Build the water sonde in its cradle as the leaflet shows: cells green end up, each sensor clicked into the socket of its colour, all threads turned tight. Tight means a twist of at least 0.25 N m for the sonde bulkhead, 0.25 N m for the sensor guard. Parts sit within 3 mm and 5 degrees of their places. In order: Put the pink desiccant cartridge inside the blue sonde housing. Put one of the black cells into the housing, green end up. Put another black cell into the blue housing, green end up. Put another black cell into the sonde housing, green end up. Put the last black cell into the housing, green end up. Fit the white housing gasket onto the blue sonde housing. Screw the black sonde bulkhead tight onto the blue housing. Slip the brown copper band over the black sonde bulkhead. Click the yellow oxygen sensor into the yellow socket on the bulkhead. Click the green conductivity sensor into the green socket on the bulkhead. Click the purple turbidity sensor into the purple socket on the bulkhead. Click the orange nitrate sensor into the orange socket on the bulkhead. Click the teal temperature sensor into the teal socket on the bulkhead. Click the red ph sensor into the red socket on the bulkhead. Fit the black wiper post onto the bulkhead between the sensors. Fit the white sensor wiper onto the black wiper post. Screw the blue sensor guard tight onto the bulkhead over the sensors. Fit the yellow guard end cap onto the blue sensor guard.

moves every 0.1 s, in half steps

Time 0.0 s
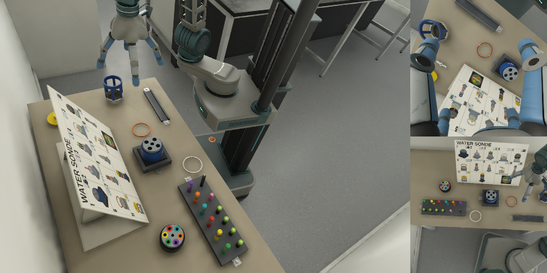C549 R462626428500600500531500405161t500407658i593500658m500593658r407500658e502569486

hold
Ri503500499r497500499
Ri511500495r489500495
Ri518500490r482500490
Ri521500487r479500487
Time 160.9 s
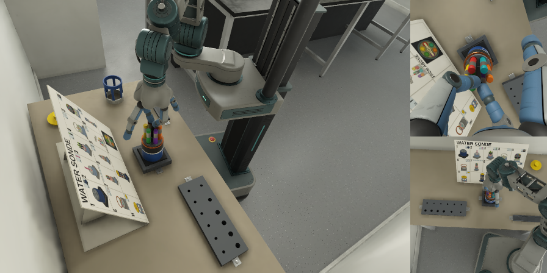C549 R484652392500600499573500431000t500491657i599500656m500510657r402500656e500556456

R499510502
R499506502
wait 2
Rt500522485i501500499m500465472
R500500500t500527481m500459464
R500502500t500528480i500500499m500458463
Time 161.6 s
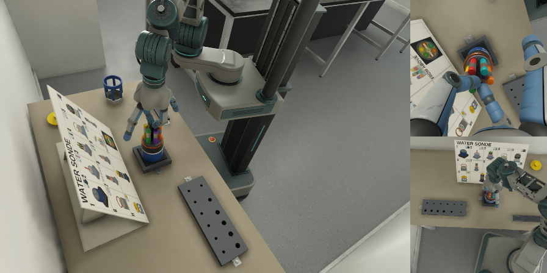C549 R484653392500600499573500432000t500492657i599500655m500509657r402500656e500556456

R500506500i498500501m500458462
R500510500i498500501
R500514500
R499518502t500527480
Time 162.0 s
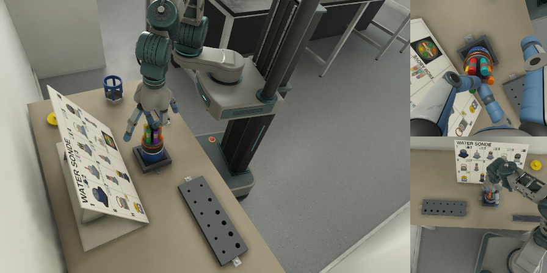C549 R484654392500600499573500431000t500492656i598500656m500509657r402500656e500556455

R499522502
R502526501m500460464
hold
R498502499500500500500
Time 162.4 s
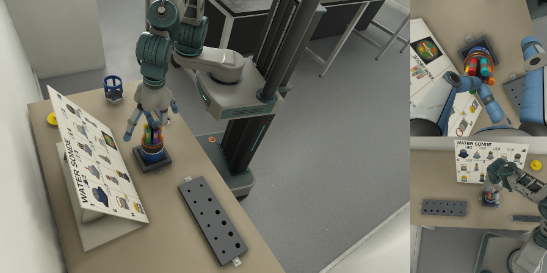C549 R484654392499600499573500431000t500493655i597500656m500508656r402500656e500556455

R498502499501500498500
hold
hold
hold
hold
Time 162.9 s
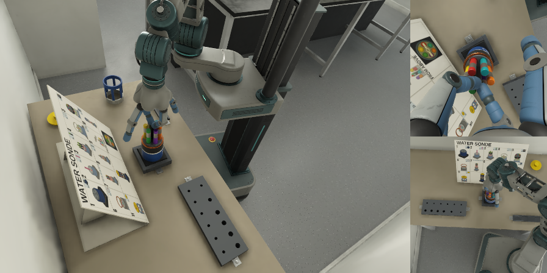C549 R483654392500600499573499431000t500493655i597500656m500508656r402500656e500556455

R502502501502498501500t500522485m500466473
R502500501t500509495m500486492
Rt500499500m500501500
R500496500t500497500m500503500
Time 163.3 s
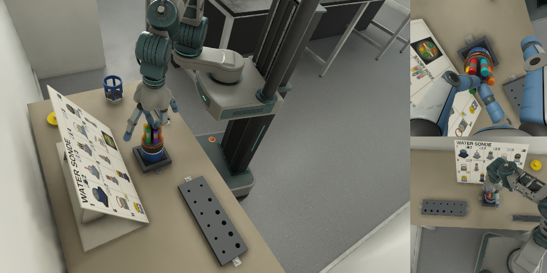C549 R483654393499600500573500432000t500491656i597500656m500510657r402500656e500556455

R500474500t500497499m500504499
R497448501500498500500t500488500i512500493m500511499r488500493
R480440513500496500500t500488501i515500491m500511500r482500489
R455446528500492500500i518500489r480500487
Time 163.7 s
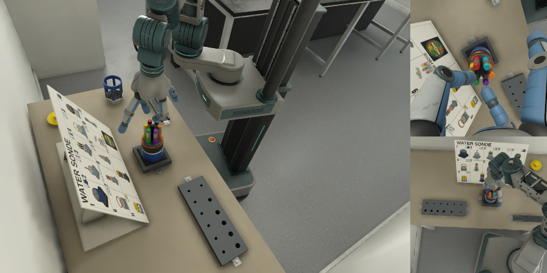C549 R480643394499600499575500434022t500479656i608500650m500520657r391500649e501555459

R421454544500486500500t500497501i513500491m500504501r486500490
R397462559500482500500t500499501i510500492r489500492
R385472566500480500500i509500493r493500494
R382480569500478500500
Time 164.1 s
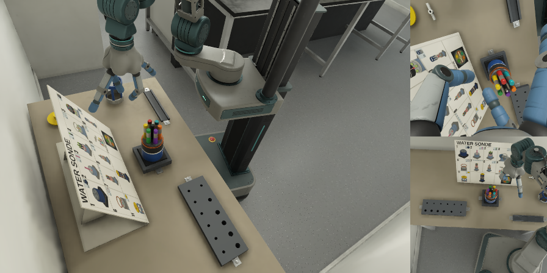C549 R458636407500600499583499445027t500477658i621500641m500523658r377500639e497555466

R383484567502476501500
R384486568502476501500i502500498r499500499
R384488568502478501500i501500499
R383490567499480502500
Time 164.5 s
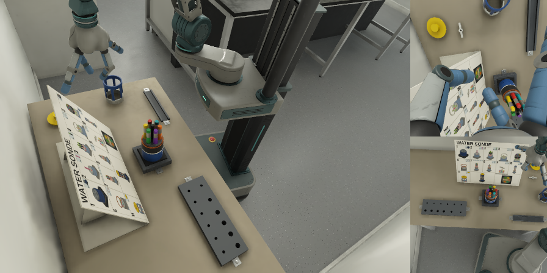C549 R433633421501600500592499460027t500477658i624500638m500523658r376500638e488557469

R388494563499482502500
R400496559501484503500
R423496545501488503500
R448498528501492503500
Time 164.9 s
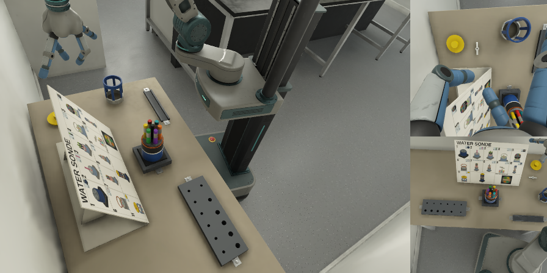C549 R413632433500600499595499470027t500477658i624500638m500523658r376500638e476562469

R474500511
R492500502
hold
R500500500500500500500
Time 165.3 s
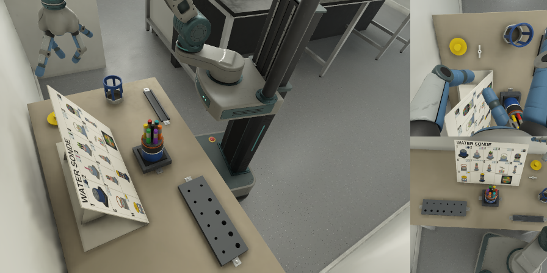C549 R411632434500600499596500471027t500477658i624500638m500523658r376500638e474563469

hold
hold
hold
Rt500490503i496500503m500510503r504500503
Rt500467507i486500511m500533507r513500511
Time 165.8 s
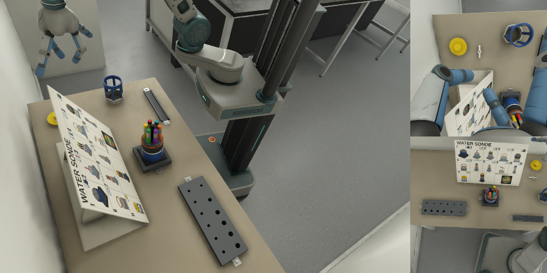C549 R411632434500600499596500471035t500473659i622500639m500527659r378500640e474563469

Rt500444504i476500516m500556504r524500516
Rt500442497i474500516m500561497r526500516
Rt500459493i480500511m500545493r520500511
Rr511500505
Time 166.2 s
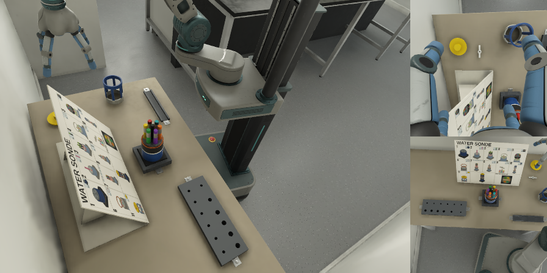C549 R411632434500600499596500471159t500410659i597500656m500588660r403500656e474563469

hold
Rm500503499
R500502500t500505500i493500500m500495500r507500500
R501520498t500512500i488500500m500488500r512500500
R503540499i488500500r512500500
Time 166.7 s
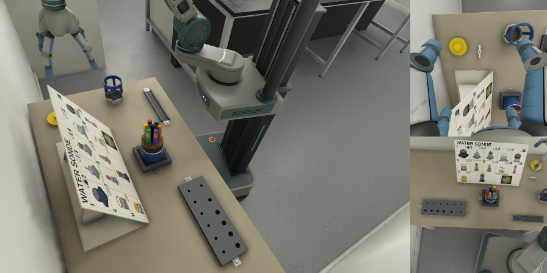C549 R411633434500600499596500471157t500412658i588500658m500588658r412500658e474564469

R503556499t500510500i489500500m500490500r511500500
R501564498t500510500i489500500m500490500r511500500
R501566498t500511500i489500500m500489500r511500500
R501566498t500510500i489500500m500489500r511500500
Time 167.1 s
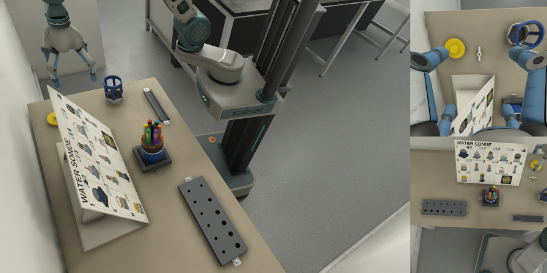C549 R411647433500600500596500471131t500426658i575500658m500576658r425500658e473565469

R503568499t500510500i489500500m500490500r511500500
R503568499t500510500i489500500m500490500r511500500e486520500
R501566498t500510500i489500500m500489500r511500500
R502566501t500511500i489500500m500489500r511500500
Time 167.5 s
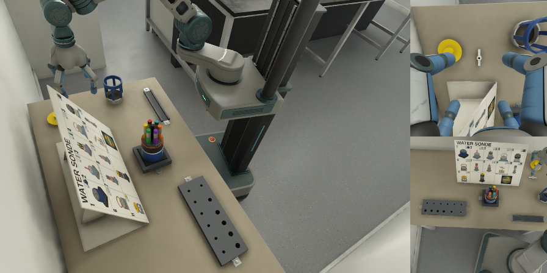C549 R412661433500600500596500471107t500438658i562500658m500564658r438500658e469569468

R501566498t500511500i488500500m500489500r511500500
R501566498t500512500i488500500m500489500r511500500
R500566500t500512500i488500500m500488500r512500500
R500568500t500513499i488500499m500488499r512500499
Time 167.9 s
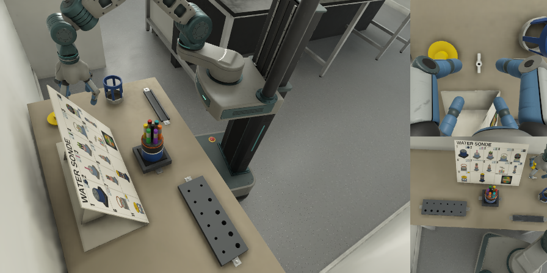C549 R412676433500600500596500471080t500452658i549500658m500551658r450500658e465574465

R500566500t500513499i487500499m500487499r513500499
R500566500t500513500i487500500m500487500r513500500
R500564500t500505500i488500500m500488500r512500500
R498560499t500505500i496500500m500494500r505500500
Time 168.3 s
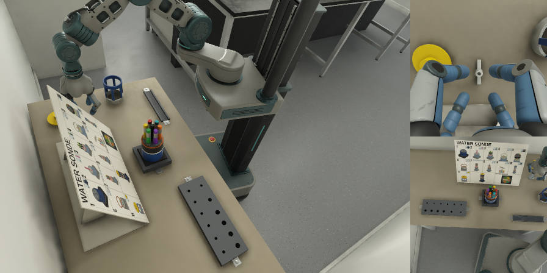C549 R412691433500600500596500471051t500467658i535500657m500537658r465500658e461581462

R498550499t500503500i496500500m500494500r505500500
R500538500t500505498i496500498m500495498r505500498
R502520501t500511496i484500494m500484494r516500494
Rt500503499i495500499m500495499r505500499
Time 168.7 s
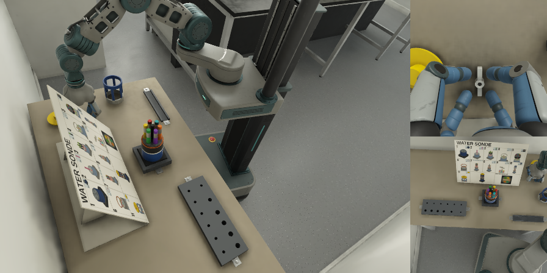C549 R412699433500600499596500471038t500472656i528500656m500529656r472500656e458586461

R500500500t500507498i489500496m500489496r511500496
Rt500494502i507500503m500507503r492500503
Rt500494503i507500503
Rt500493502
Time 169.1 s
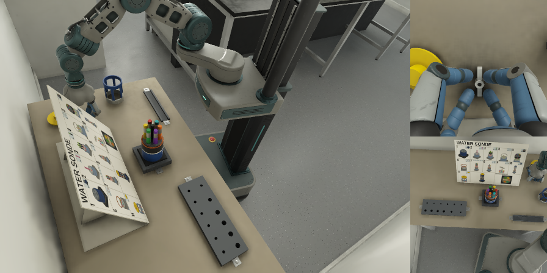C549 R412699433500600499596500471035t500473656i526500656m500527656r474500656e458586461

R501502503
R501504506t500498501
hold
Rt500499501i503500501
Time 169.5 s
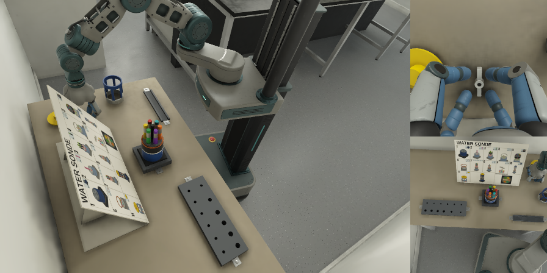C549 R412699433499600499596500471042t500470657i529500657m500530657r469500657e458585461

hold
Ri503500501
hold
Ri503500501
hold
Rt500505500i497500500m500496500r504500500
Ri496500500
Rt500505500
Rt500505500i496500500m500496500r504500500
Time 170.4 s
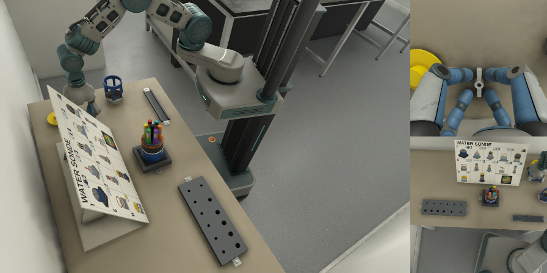C549 R412699434499600499596501471034t500474657i526500657m500527657r473500657e458585461

Rt500505500i496500500m500496500r504500500
Rt500505500i496500500r504500500
Rt500505500i496500500m500496500r504500500
Rt500505500i496500500m500496500r504500500
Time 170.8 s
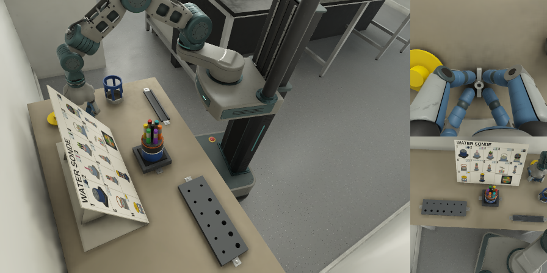C549 R412699434499600499596501471024t500480657i522500657m500522657r477500657e458585461

Rt500505500i496500500m500496500r504500500
Rt500505500i496500500m500496500r504500500
Rt500505500i496500500m500496500r504500500
Rt500499500i501500500m500496500r504500500
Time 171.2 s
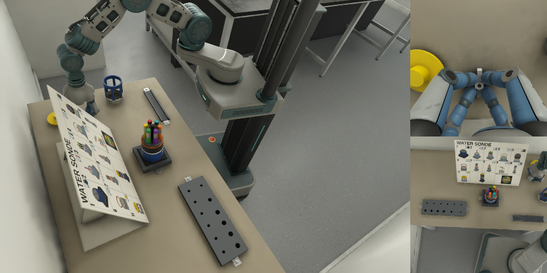C549 R412698434499600499596501471015t500485658i519500657m500519657r482500657e458585461

Rt500499500m500501500r504500500
Rm500501500r504500500
Rt500503499i496500499m500497499r502500499
Rt500507497i489500496m500490496r507500496
Rt500511494i483500492m500484492r513500492
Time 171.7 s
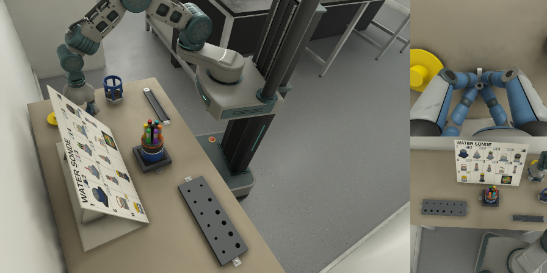C549 R412699434499600499596500471014t500485657i518500657m500517657r484500657e458585461

Rt500511495i484500492m500484492r515500492
R499486502i486500493
R499452502
R502418501t500510495r513500493
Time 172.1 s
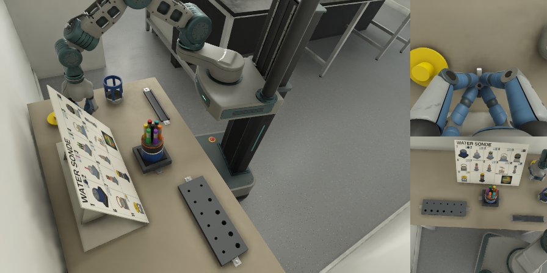C549 R412692434500600499596500471012t500486657i516500656m500516656r486500656e460583462

R502394501
R507394497
R519410489
R545422474501498498500
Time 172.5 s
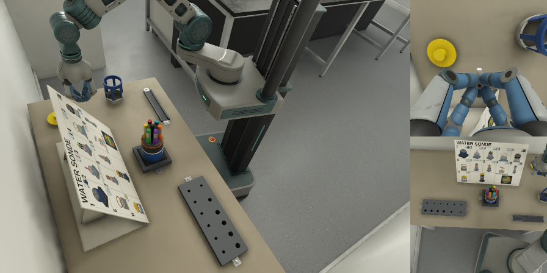C549 R415671432499600499596500471012t500486657i516500656m500516656r485500656e468572466

R576426456
R597430442501498498500
R606436435500496500500
R611442436
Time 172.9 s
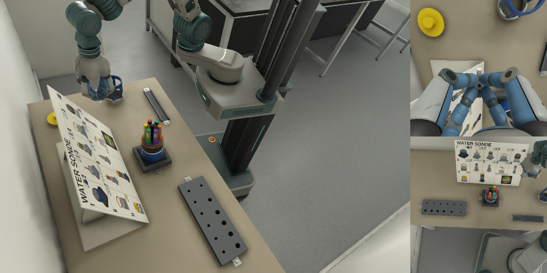C549 R436656420499600499596501474012t500486657i516500656m500516656r485500656e482561466

R613446435501496498500
R616452432
R615456429499496497500
R617462430
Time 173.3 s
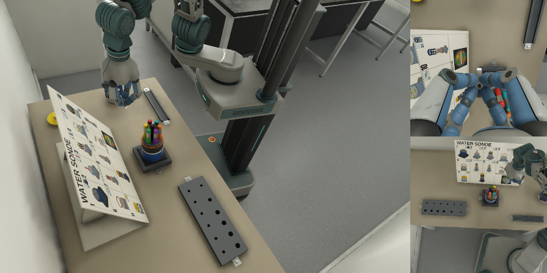C549 R461646406499600499597501476012t500486657i516500656m500516656r485500656e494556465

R617468433501498498500
R605482437501498498500
R586500448
R558518466499498497500
